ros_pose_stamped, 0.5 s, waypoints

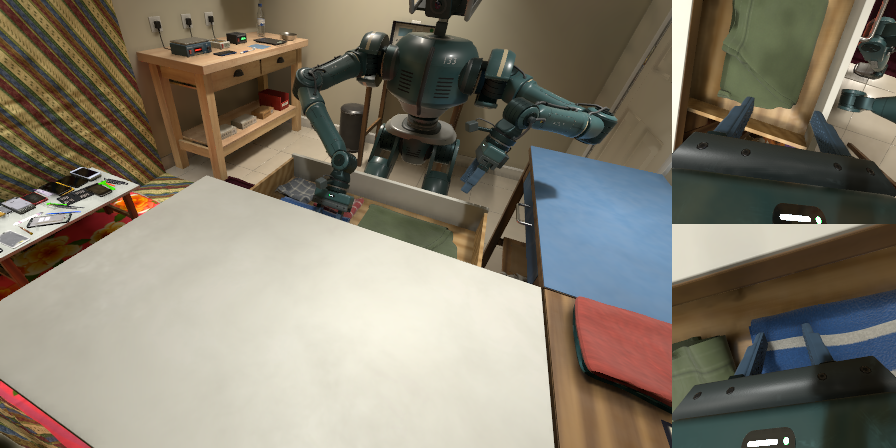R 621 -132 670, 55 -2 -83, -4 -100 0, 49. L 443 211 843, 18 -31 -93, -98 -5 -17, 80. Base. Camera 1294 137 1275, -74 -26 -62, -38 92 7
right_pose: {position: {x: 0.6209, y: -0.1324, z: 0.6699}, orientation: {x: 0.958, y: -0.021, z: 0.287, w: 0.004}}
right_gripper: {position: 0.0494}
left_pose: {position: {x: 0.4429, y: 0.2107, z: 0.8426}, orientation: {x: 0.704, y: -0.687, z: 0.174, w: 0.049}}
left_gripper: {position: 0.0798}
base: {forward: 0.0000, left: 0.0000, turn_left: 0.000}

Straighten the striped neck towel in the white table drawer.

right_pose: {position: {x: 0.6274, y: -0.1332, z: 0.6682}, orientation: {x: 0.956, y: -0.033, z: 0.292, w: 0.007}}
right_gripper: {position: 0.0496}
left_pose: {position: {x: 0.4430, y: 0.2105, z: 0.8424}, orientation: {x: 0.704, y: -0.687, z: 0.173, w: 0.050}}
base: {forward: 0.0002, left: 0.0001, turn_left: 0.000}
